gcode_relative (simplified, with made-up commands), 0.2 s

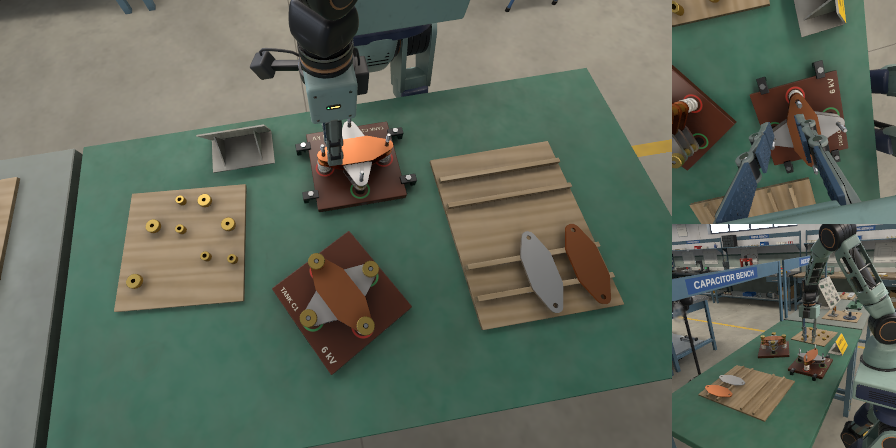R 392 -182 143, 0 0 -100, -100 1 0, 35. Base. Camera 696 -217 602, -33 3 -94, 17 98 -3

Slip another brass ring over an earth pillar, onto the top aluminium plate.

G91 G1 X23.6 Y-40.6 Z0.6 A0.0 B0.0 C0.0 S29.3
